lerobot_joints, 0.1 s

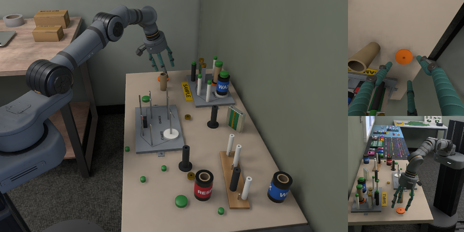R joints -24 6 68 38 -27 68 -23, 783 213 50, 31 -3 -95, -42 89 -16, 82. Torso joints 711. Base. Camera 11 -723 718, 52 58 -62, 75 -66 0
{"j1.pos": -23.6, "j2.pos": 5.6, "j3.pos": 68.3, "j4.pos": 37.8, "j5.pos": -27.0, "j6.pos": 67.7, "j7.pos": -23.5, "grip.pos": 64, "t1.pos": 711.2, "forward.pos": 0.0, "left.pos": 0.0, "turn_left.pos": 0.0}

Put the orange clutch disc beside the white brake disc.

{"j1.pos": -24.0, "j2.pos": 6.3, "j3.pos": 68.7, "j4.pos": 39.6, "j5.pos": -25.9, "j6.pos": 64.4, "j7.pos": -22.3, "grip.pos": 64, "t1.pos": 711.3, "forward.pos": -0.2, "left.pos": 0.1, "turn_left.pos": 0.0}
